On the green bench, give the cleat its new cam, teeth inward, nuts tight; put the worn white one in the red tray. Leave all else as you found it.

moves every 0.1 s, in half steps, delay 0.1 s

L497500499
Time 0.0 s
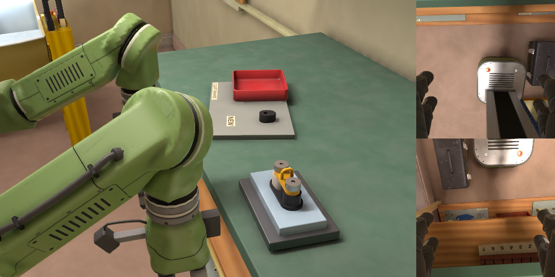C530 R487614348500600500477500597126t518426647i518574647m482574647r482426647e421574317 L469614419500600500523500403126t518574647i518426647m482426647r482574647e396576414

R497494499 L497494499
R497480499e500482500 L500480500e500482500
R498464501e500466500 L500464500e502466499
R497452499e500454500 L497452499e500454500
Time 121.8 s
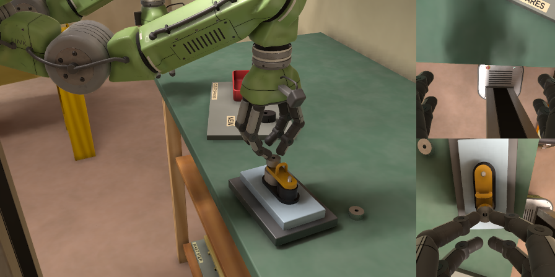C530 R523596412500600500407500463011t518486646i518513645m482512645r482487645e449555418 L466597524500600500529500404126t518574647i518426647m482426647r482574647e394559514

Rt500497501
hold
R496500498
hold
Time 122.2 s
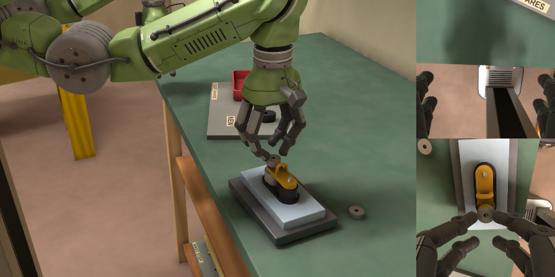C530 R523596412500600500407500463018t518483646i518517646m482516646r482483646e449555418 L466597524500600500529500404126t518574647i518426647m482426647r482574647e394559514

hold
hold
Rt500497500i500504500m500504500r500496500
Rt500494500i500506500m500507500r500494500
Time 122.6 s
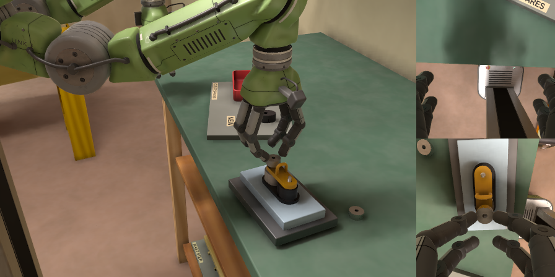C530 R523597412500600500407500463021t518481647i518518646m482518646r482482646e449556418 L466597524500600500529500404126t518574647i518426647m482426647r482574647e394559514

Rr500494500
hold
hold
hold
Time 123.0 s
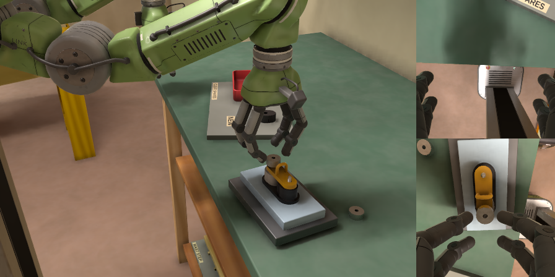C530 R523596412500600500407500463030t518477647i518523646m482523646r482477646e449556418 L466597524500600500529500404126t518574647i518426647m482426647r482574647e394559514

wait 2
R498512501
R498524501
R497518499
hold
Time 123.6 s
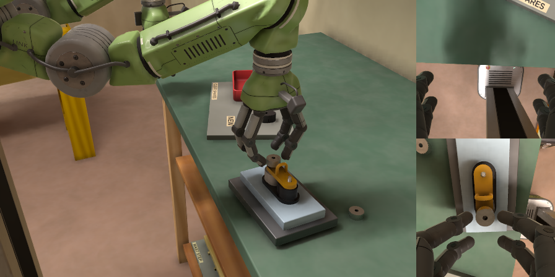C530 R523600412500600500407500463030t518477647i518523646m482523646r482477646e449558418 L466597524500600500529500404126t518574647i518426647m482426647r482574647e394559514

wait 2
R498498501
hold
R498498501
R498498501
hold
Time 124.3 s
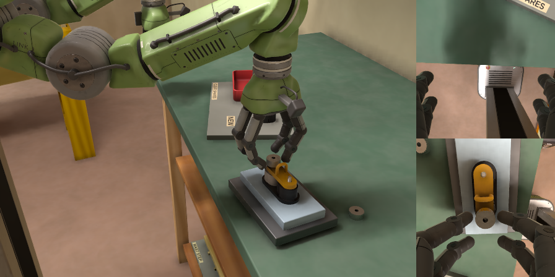C530 R523600412500600500407500463030t518477647i518523646m482523646r482477646e449558418 L466597524500600500529500404126t518574647i518426647m482426647r482574647e394559514

R498498501
hold
R499498498
R506496487500498500500
R510496482
R502498511
R488500539
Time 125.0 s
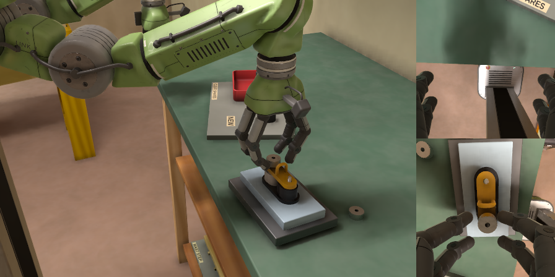C530 R525600410500600500407500463030t518477647i518523646m482523646r482477646e451557417 L466597524500600500529500404126t518574647i518426647m482426647r482574647e394559514

R484498528
R488500503
R494500485
R502500483
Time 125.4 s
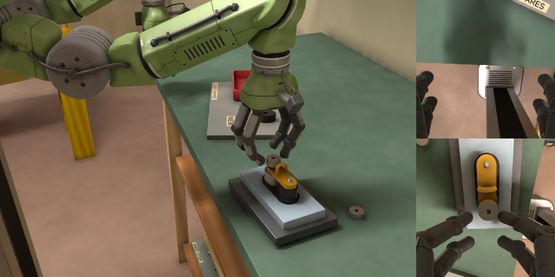C530 R523600414500600500407500462030t518477647i518523646m482523646r482477646e448558418 L466597524500600500529500404126t518574647i518426647m482426647r482574647e394559514

R503498489
hold
hold
R497498499
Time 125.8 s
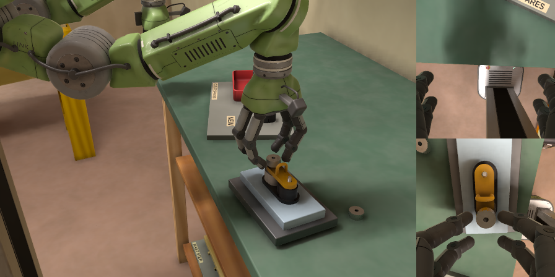C530 R523600412500600500407500462030t518477647i518523646m482523646r482477646e449557418 L466597524500600500529500404126t518574647i518426647m482426647r482574647e394559514

R497498502
R494498513
R491498524
R498498520
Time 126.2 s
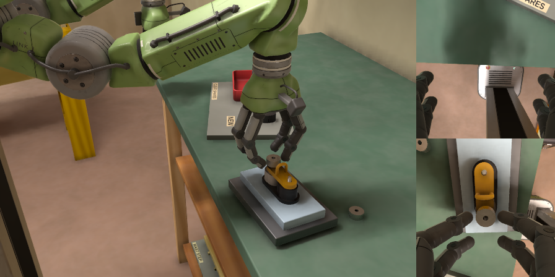C530 R523600414500600500407500462030t518477647i518523646m482523646r482477646e448558418 L466597524500600500529500404126t518574647i518426647m482426647r482574647e394559514

R507498508
R515498478
R517500453
R501498458i500499500
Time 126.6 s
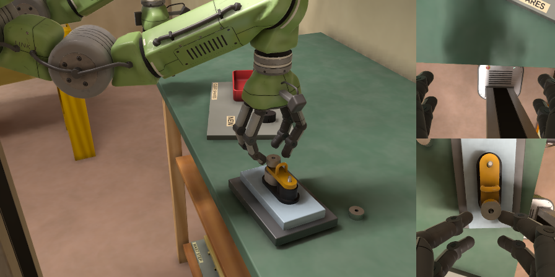C530 R525600412500600500407500463032t518477647i518525647m482523646r482477646e451557417 L466597524500600500529500404126t518574647i518426647m482426647r482574647e394559514

R480498482
R471498517
R473498546
R494498541
